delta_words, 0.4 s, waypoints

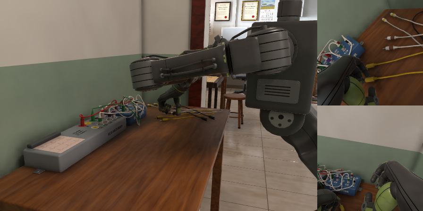R 107 121 1221, -53 77 -36, -83 -38 40, 13, tips 17 27 106, 18 67 108, 6 44 74, -10 40 66, -22 39 60. L 52 305 1100, 4 100 7, 78 1 -63, 13, tips 17 -27 106, 17 -67 108, 6 -43 75, -10 -40 66, -21 -39 59. Base. Camera 333, 0 23 97, 100 -1 0

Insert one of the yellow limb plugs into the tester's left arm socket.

R right 0 tipaway 0 open 1t500500500i500500500m500500499r500500500l500500500 L left 32 down 24 away 2 ccw 2 tipright 1 close 1t500500499i500500500m500500501r500500500l500500500 B500500500
